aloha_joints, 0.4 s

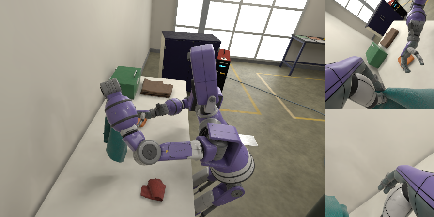R joints 30 59 -21 136 10 -39 126, 493 -143 201, 47 81 -34, 87 -50 0, 70, tips 15 4 124, 21 89 126, 4 90 125, -12 89 122. L joints 120 25 -50 76 100 -87 -48, 564 30 422, 33 -14 -93, 13 99 -10, 0, tips 15 -41 125, 22 -50 126, 5 -49 126, -13 -46 122. Torso joints 419. Base. Camera 318 872 991, -1 -84 -54, -99 -5 9
[2.090, 0.437, -0.865, 1.326, 1.748, -1.525, -0.840, 0.00, 0.015, -0.041, 0.125, 0.022, -0.050, 0.126, 0.005, -0.049, 0.126, -0.013, -0.046, 0.122, 0.532, 1.033, -0.371, 2.375, 0.171, -0.675, 2.193, 0.73, 0.015, 0.004, 0.124, 0.021, 0.089, 0.126, 0.004, 0.090, 0.125, -0.012, 0.089, 0.122, 0.419, 0.000, 0.000, 0.000]

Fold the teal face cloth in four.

[2.091, 0.437, -0.865, 1.325, 1.748, -1.526, -0.841, 0.00, 0.020, -0.077, 0.105, 0.018, -0.027, 0.114, 0.005, -0.036, 0.119, -0.013, -0.047, 0.122, 0.532, 1.033, -0.371, 2.375, 0.171, -0.675, 2.193, 0.73, 0.015, 0.004, 0.124, 0.021, 0.088, 0.125, 0.004, 0.090, 0.125, -0.012, 0.089, 0.122, 0.419, 0.000, 0.000, 0.000]
